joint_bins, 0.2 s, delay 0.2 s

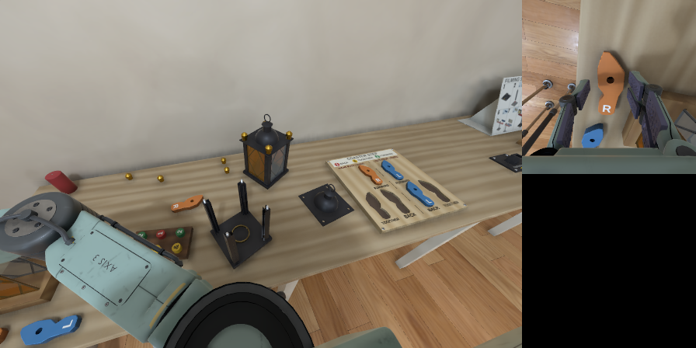R joints -42 97 -95 62 -81 89 2, 415 624 49, 0 0 -100, 98 20 0, 57. Torso joints 599. Base. Camera 234 -22 571, 68 -19 -71, -27 -96 0

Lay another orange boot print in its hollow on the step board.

127 125 126 126 126 125 127 121 128 128 128 128
